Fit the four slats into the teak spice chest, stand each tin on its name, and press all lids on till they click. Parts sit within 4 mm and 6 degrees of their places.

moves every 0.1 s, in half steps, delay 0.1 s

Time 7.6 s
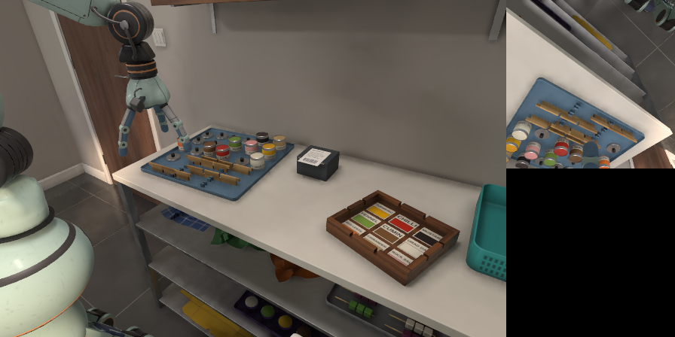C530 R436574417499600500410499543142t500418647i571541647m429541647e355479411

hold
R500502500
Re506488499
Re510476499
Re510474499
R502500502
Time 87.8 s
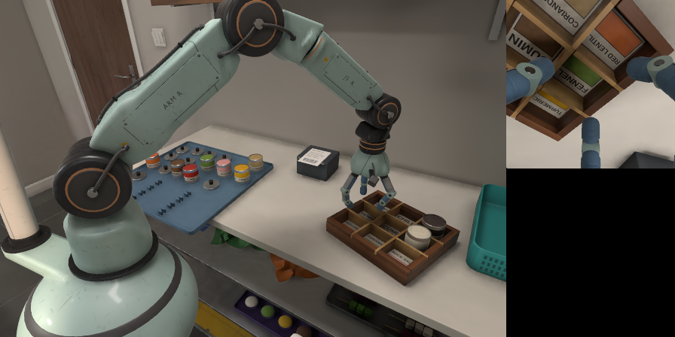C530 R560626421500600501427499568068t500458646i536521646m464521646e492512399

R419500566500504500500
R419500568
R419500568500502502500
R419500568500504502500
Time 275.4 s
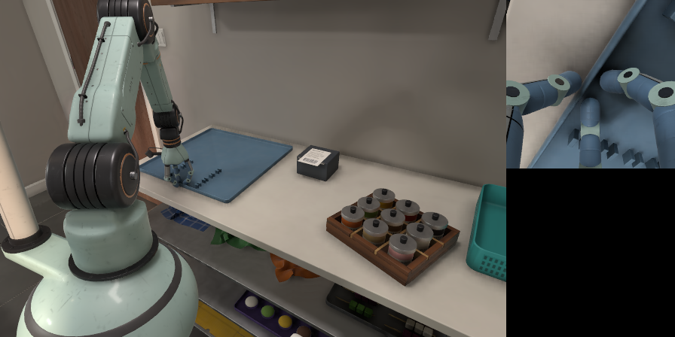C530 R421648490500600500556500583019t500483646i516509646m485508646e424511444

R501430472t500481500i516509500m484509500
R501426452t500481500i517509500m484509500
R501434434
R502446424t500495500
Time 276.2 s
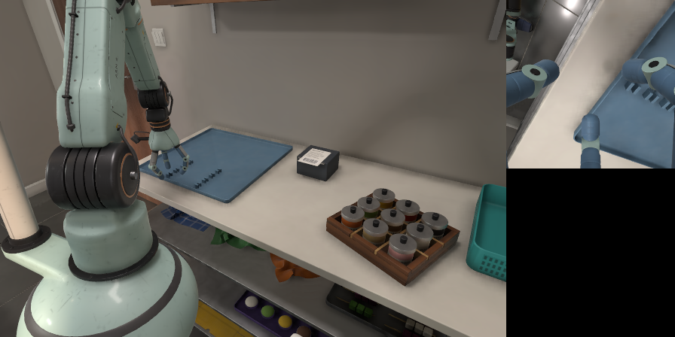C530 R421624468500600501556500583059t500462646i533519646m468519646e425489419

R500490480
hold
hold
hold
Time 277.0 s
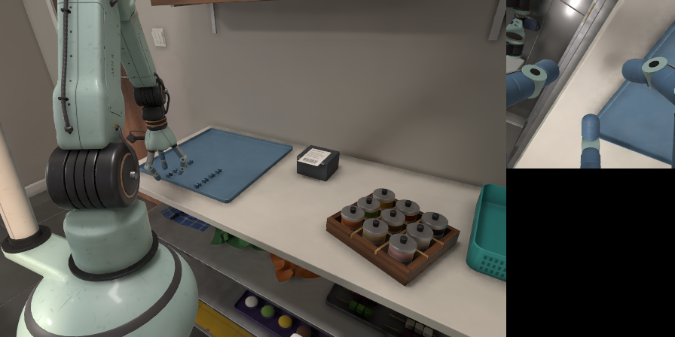C530 R421621463500600500556500583059t500462646i533519646m468519646e425486414

hold
hold
hold
hold
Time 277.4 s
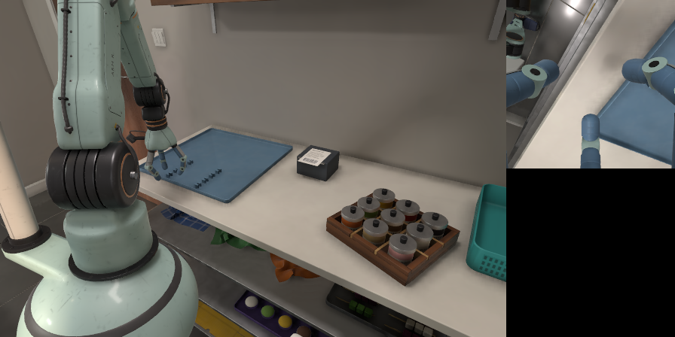C530 R421621463500600500556500583059t500462646i533519646m468519646e425486414

hold
hold
hold
hold
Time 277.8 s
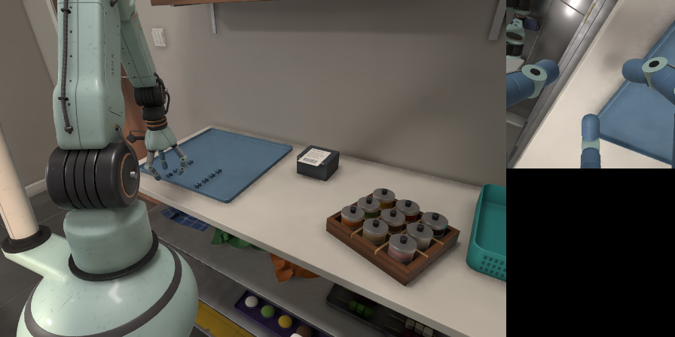C530 R421621463500600500556500583059t500462646i533519646m468519646e425486414

hold
hold
hold
hold
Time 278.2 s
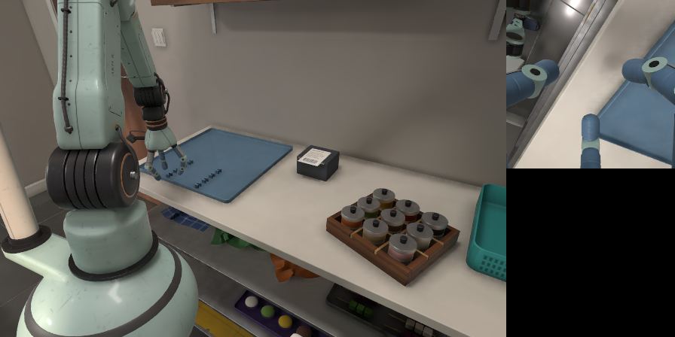C530 R421621463500600500556500583059t500462646i533519646m468519646e425486414

done
